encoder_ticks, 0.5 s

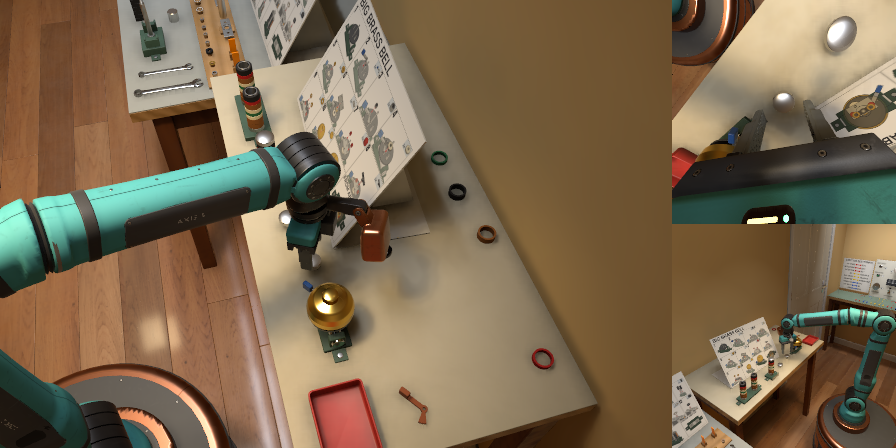R joints 3 -8 113 0 75 45, 565 -22 57, 1 0 -100, 74 67 1, 53. Camera 266 -535 959, 33 48 -81, 82 -57 0
2077,1954,3330,2051,2903,2561,53

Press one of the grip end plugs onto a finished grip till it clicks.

2078,1962,3364,2051,2862,2561,53
